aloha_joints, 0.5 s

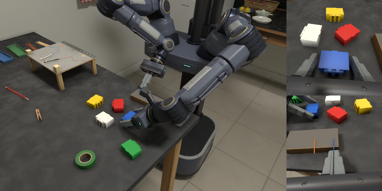R joints 1 74 31 133 33 -91 141, 416 -39 28, 80 1 -60, 1 -100 0, 0. L joints 17 75 26 58 9 56 74, 613 35 22, -3 -81 -59, -100 4 0, 74. Torso joints 497. Camera 1122 426 603, -67 -44 -59, -57 82 2
[0.300, 1.312, 0.454, 1.011, 0.164, 0.980, 1.285, 0.67, 0.015, 1.296, 0.536, 2.323, 0.579, -1.586, 2.454, 0.00, 0.497]

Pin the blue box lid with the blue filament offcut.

[0.308, 1.258, 0.480, 1.037, 0.141, 1.000, 1.327, 0.31, 0.011, 1.244, 0.581, 2.332, 0.634, -1.567, 2.426, 0.00, 0.497]
